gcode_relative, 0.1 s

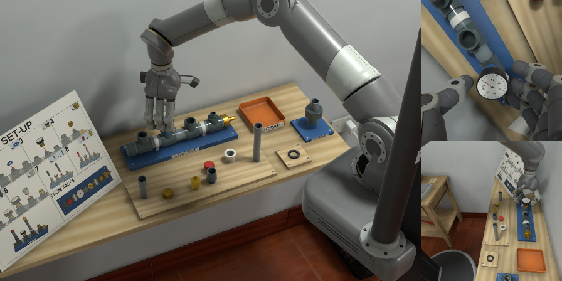R 735 113 116, 1 0 -100, -61 79 0, 58, tips 0 -42 176, 30 39 178, 0 40 178, -30 39 178. Base. Camera -484 941 1395, 56 -46 -68, -64 -77 -1

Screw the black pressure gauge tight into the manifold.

G91 G1 X-0.3 Y0.3 Z-0.1 A0.0 B0.0 C0.0 S58.2
